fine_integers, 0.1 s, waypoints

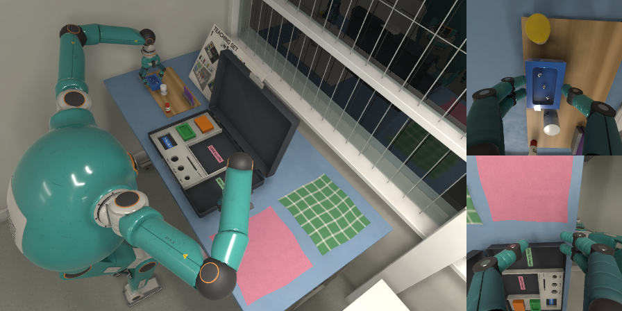R 385 -319 176, 0 0 -100, -100 0 0, 50, tips 0 -34 145, 12 33 147, -12 33 147. L 482 523 47, 0 1 -100, 100 -2 0, 53, tips 0 35 145, 12 -35 146, -12 -35 147. Base. Camera 42 -706 1129, 38 47 -80, 83 -55 7
38517,-31870,17579,-22140,22204,-15,5001,0,-3426,14517,1152,3285,14667,-1151,3285,14667,48183,52270,4659,-22438,-21909,-125,5274,0,3509,14538,1152,-3470,14643,-1151,-3480,14651,0,0,0

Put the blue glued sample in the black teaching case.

38504,-31857,17648,-22135,22200,-20,5012,0,-3504,14542,1152,3230,14639,-1151,3230,14639,48064,51695,10728,-22524,-21863,-160,3803,0,2019,14261,1152,-2276,14464,-1151,-2287,14473,8,-20,1
